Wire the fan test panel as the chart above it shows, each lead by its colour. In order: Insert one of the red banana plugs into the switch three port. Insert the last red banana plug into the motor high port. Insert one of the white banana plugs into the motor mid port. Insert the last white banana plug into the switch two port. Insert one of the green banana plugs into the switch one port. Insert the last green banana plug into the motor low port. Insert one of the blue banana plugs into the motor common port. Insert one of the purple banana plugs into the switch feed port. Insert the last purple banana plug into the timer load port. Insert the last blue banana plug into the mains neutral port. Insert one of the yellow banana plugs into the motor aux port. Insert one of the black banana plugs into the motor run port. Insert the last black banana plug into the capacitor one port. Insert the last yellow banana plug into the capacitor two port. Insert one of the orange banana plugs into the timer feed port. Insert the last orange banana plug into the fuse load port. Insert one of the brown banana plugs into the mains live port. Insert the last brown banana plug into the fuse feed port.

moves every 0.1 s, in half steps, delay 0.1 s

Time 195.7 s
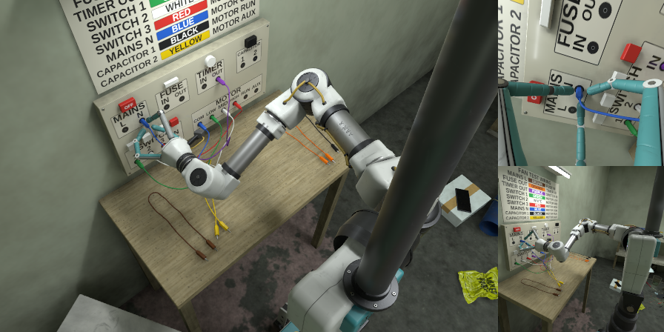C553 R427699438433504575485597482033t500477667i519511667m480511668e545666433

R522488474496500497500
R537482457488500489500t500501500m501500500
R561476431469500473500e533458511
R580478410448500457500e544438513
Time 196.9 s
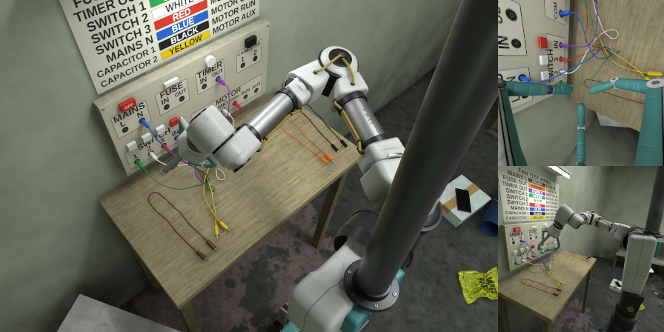C553 R458709406470591529515535407033t500477668i520512667m480512668e555652435

R555556442424580462500e488524500
R552562443433588460500e489534502
R552568445443594458500e489538502
R552572447453598458500e495540503
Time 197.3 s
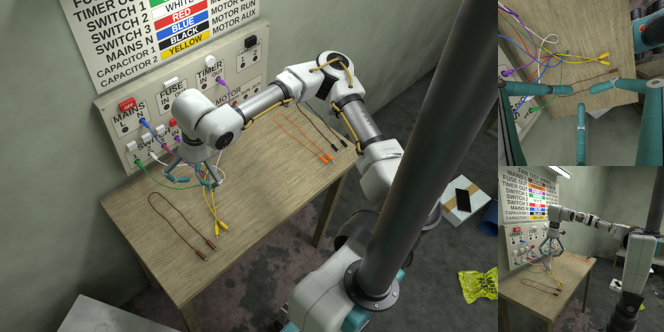C553 R469719395496600499474498403033t500477668i520512667m480512668e553656435

R552578447468602459500e499540504
R552584447479608461500e507536506
R552592447493610466500
R552598447504612472500
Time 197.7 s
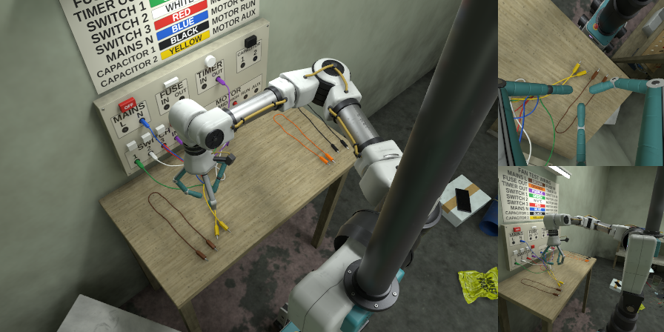C553 R477732386511598481426496433033t500477668i520512667m480512668e553661436

R549608449511610476500
R544614454513604478500
R533606466509582484500
R521590478506554489500
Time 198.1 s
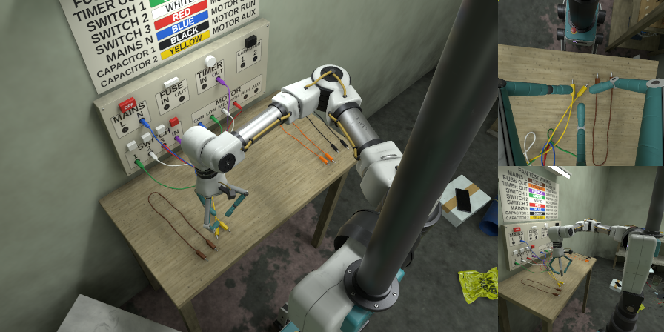C553 R484747380513597480403508477033t500477668i520512667m480512668e555666437

R511562488503530495500
R504536493e502514500
hold
hold
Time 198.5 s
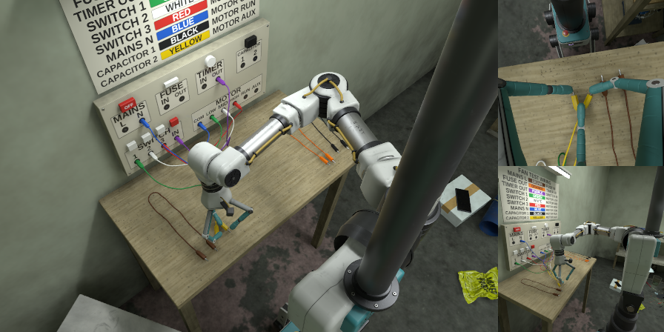C553 R486757378513597479401512495033t500477668i520512667m480512668e556672437

R500500498
hold
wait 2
R505516487500504500500
R509532477500508500500
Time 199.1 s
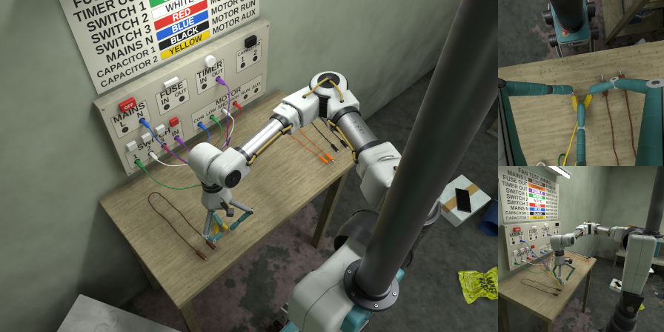C553 R486757378512597479401512495033t500477668i520512667m480512668e556672437

R511542478
R505538485
R504528493
R501520496
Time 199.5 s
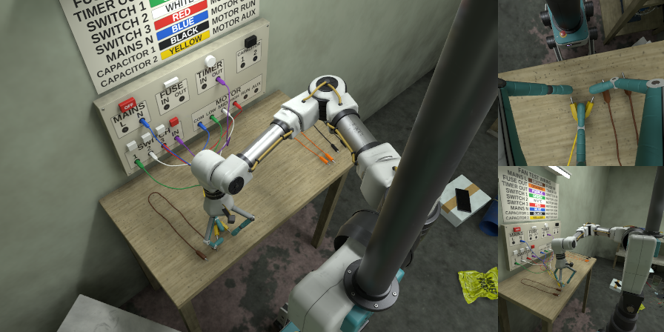C553 R487763376512597479401512499033t500477668i520512667m480512668e556676437

R504510501
R507504506
R514500511
R521500517m499499500
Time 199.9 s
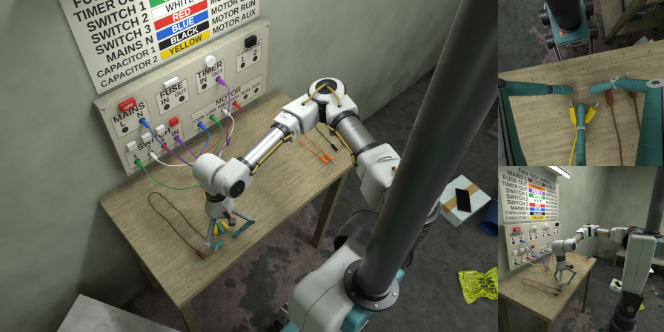C553 R487765376512597479401512499032t500477668i520512667m481512667e556677437

R526500522
R528500524
R522498521
R517496516
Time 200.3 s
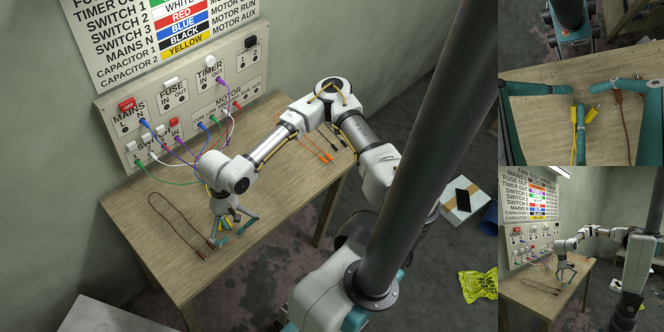C553 R491765380511597479401511499032t500477668i520512667m481511667e562676438

R508488510500502498500m498500501
R503478507501506496500
R494470509499526484500
R489466516498548471500m501500500e473476494
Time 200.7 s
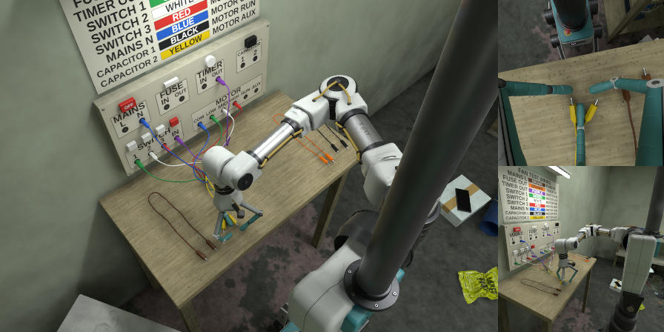C553 R493764382512597479401513500033t500477668i520512667m480511668e563675439

R481470525499570457500m501500500e457476491
R479476532501582447500e449480488
R478484538503584444500e444486484
R477488542505578446500
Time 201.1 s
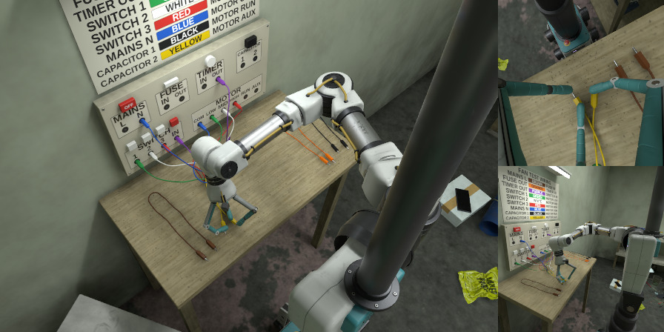C553 R491759385525593472412534534033t500477668i520512667m480511668e556672437

R482492539505560456500
R485494532504540470500
R492496521504522482500
R496498511
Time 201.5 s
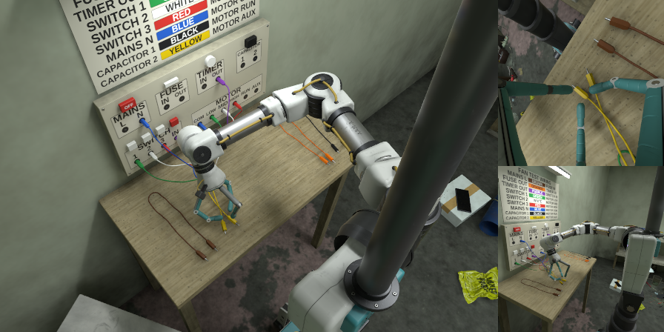C553 R489758391535586464437550559033t500477668i520512667m480511668e550671435

hold
hold
hold
R498498498
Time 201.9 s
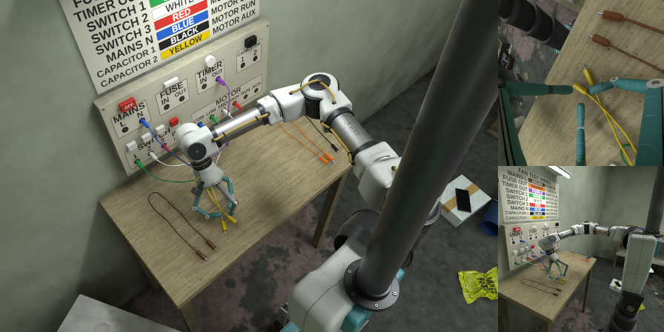C553 R489758392536586464440551561033t500477668i520512667m480511668e550671435

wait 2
R502500478500492510500
R506502458500482522500
R512504441500464541500
R515506438503448556500
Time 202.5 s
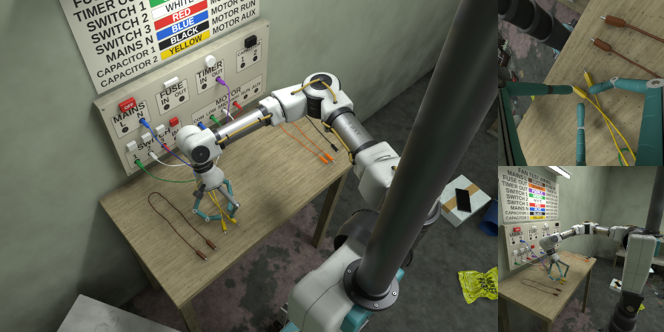C553 R489759388531589466431545556033t500477668i520512667m481511668e553671436

R514512444505436564500
R513516454507434565500e572512517
R508520469506450548500
R504522480
